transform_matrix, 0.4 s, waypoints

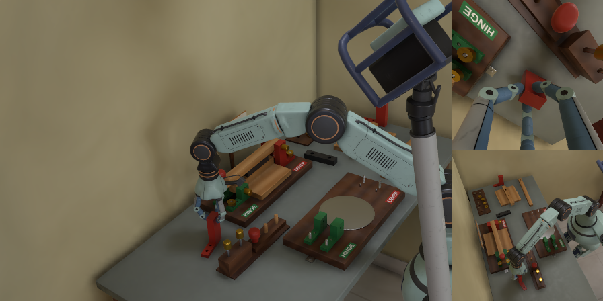R 553 258 94, 0 0 -100, -22 98 0, 20, tips 0 -16 146, 15 8 146, -18 10 146. Base. Camera -385 1229 1150, 57 -64 -52, -78 -62 -9
matrix: -0.975 -0.221 -0.003 0.553 -0.221 0.975 0.000 0.258 0.003 0.001 -1.000 0.094; gripper: 0.020; thumb: 0.000 -0.016 0.146; index: 0.015 0.008 0.146; middle: -0.018 0.010 0.146
base: 0.000 0.000 0.000

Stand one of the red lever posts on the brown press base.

matrix: -0.982 -0.187 -0.003 0.546 -0.187 0.982 0.000 0.247 0.003 0.001 -1.000 0.143; gripper: 0.005; thumb: 0.000 -0.009 0.143; index: 0.003 0.002 0.140; middle: -0.006 0.005 0.140
